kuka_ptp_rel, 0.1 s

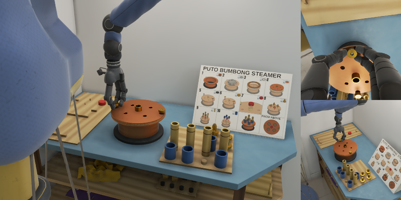R joints 96 31 -132 116 -53 -11 -168, 603 -171 135, 0 0 -100, 93 -38 0, 20, tips 0 -21 177, 15 23 178, -15 21 178. Torso joints 901. Base. Camera -616 -450 696, 91 9 -40, 10 -100 0

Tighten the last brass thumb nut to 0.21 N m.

PTP_REL {A1 -0.05, A2 -0.09, A3 0.06, A4 0.16, A5 -0.21, A6 -0.49, A7 1.25}
GRIP(5.3)
SET_thumb({thumb_x 0.0, thumb_y -1.9, thumb_z -0.8})
SET_index({index_x 0.0, index_y -4.1, index_z -1.0})
SET_middle({middle_x 0.0, middle_y 1.8, middle_z -0.8})
